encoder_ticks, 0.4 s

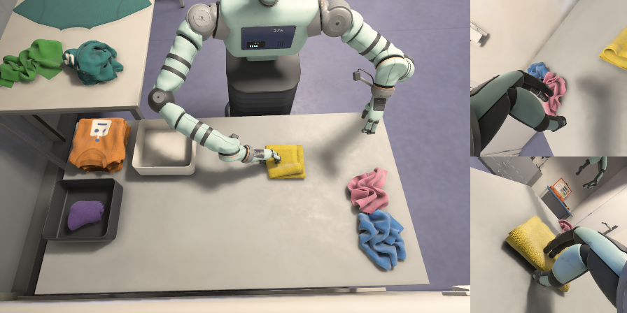R joints 72 46 -74 91 129 -38 -50, 495 3 779, 0 33 -95, 0 95 33, 34, tips 13 18 104, 18 64 105, 4 65 105. L joints 35 61 8 130 113 -135 87, 446 310 961, -9 0 -100, -99 9 9, 39, tips 13 -14 104, 18 -65 105, 3 -65 105. Torso joints 174. Base. Camera 948 -107 1797, -42 -2 -91, 2 100 -3
2866,2569,1205,3080,3521,1615,1476,34,13,18,104,18,64,105,4,65,105,2444,2738,2143,3532,3339,514,3035,39,13,-14,104,18,-65,105,3,-65,105,174,0,0,2048

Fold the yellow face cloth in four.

2820,2557,1249,3067,3557,1609,1413,3,14,37,99,18,49,102,4,56,104,2443,2738,2143,3533,3338,514,3034,39,13,-13,104,18,-66,105,3,-65,105,175,0,0,2048
